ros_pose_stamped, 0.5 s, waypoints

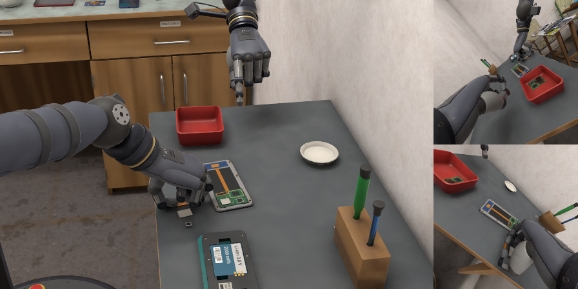R 401 -146 877, 3 1 -100, 95 30 3, 6, tips 18 32 107, 18 60 108, 7 45 63, -10 42 56, -22 42 51. L 489 131 939, 6 -34 -94, -17 92 -34, 0, tips 32 -78 94, 29 -110 121, 5 -41 64, -10 -38 59, -22 -37 55. Base. Camera 509 -868 1489, -6 83 -56, 100 7 -1
right_pose: {position: {x: 0.4009, y: -0.1458, z: 0.8772}, orientation: {x: 0.591, y: 0.807, z: 0.011, w: 0.008}}
right_gripper: {position: 0.0059}
right_thumb: {thumb_x: 0.0181, thumb_y: 0.0316, thumb_z: 0.1069}
right_index: {index_x: 0.0184, index_y: 0.0599, index_z: 0.1084}
right_middle: {middle_x: 0.0066, middle_y: 0.0450, middle_z: 0.0629}
right_ring: {ring_x: -0.0101, ring_y: 0.0421, ring_z: 0.0564}
right_little: {little_x: -0.0220, little_y: 0.0416, little_z: 0.0512}
left_pose: {position: {x: 0.4885, y: 0.1315, z: 0.9389}, orientation: {x: -0.089, y: 0.981, z: -0.173, w: 0.016}}
left_gripper: {position: 0.0000}
left_thumb: {thumb_x: 0.0325, thumb_y: -0.0780, thumb_z: 0.0944}
left_index: {index_x: 0.0290, index_y: -0.1100, index_z: 0.1214}
left_middle: {middle_x: 0.0052, middle_y: -0.0405, middle_z: 0.0638}
left_ring: {ring_x: -0.0098, ring_y: -0.0377, ring_z: 0.0588}
left_little: {little_x: -0.0221, little_y: -0.0373, little_z: 0.0549}
base: {forward: 0.0000, left: 0.0000, turn_left: 0.000}

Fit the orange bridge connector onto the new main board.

right_pose: {position: {x: 0.4010, y: -0.1451, z: 0.8873}, orientation: {x: 0.590, y: 0.807, z: 0.011, w: 0.008}}
right_gripper: {position: 0.0000}
right_thumb: {thumb_x: 0.0182, thumb_y: 0.0354, thumb_z: 0.1041}
right_index: {index_x: 0.0195, index_y: 0.0534, index_z: 0.1050}
right_middle: {middle_x: 0.0066, middle_y: 0.0446, middle_z: 0.0632}
right_ring: {ring_x: -0.0103, ring_y: 0.0422, ring_z: 0.0564}
right_little: {little_x: -0.0214, little_y: 0.0412, little_z: 0.0514}
left_pose: {position: {x: 0.4886, y: 0.1314, z: 0.9390}, orientation: {x: -0.089, y: 0.981, z: -0.173, w: 0.016}}
left_thumb: {thumb_x: 0.0324, thumb_y: -0.0779, thumb_z: 0.0945}
left_middle: {middle_x: 0.0052, middle_y: -0.0405, middle_z: 0.0637}
left_ring: {ring_x: -0.0099, ring_y: -0.0377, ring_z: 0.0596}
left_little: {little_x: -0.0220, little_y: -0.0374, little_z: 0.0549}
base: {forward: 0.0002, left: -0.0001, turn_left: 0.000}
